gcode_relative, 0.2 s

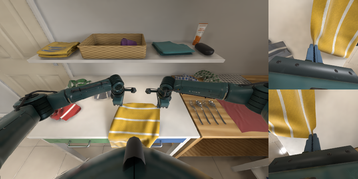R 488 -158 911, 16 -1 -99, 99 0 16, 2. L 504 86 911, 17 0 -99, -98 10 -17, 3. Base. Head 0 43. Camera 112 0 1404, 73 0 -68, 0 -100 0

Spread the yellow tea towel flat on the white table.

T1 G91 G1 X17.8 Y-6.9 Z-0.5 A-0.1 B-3.9 C0.0 S1.2
T2 G91 G1 X13.7 Y-5.8 Z1.0 A-0.4 B-3.3 C2.1 S0.0
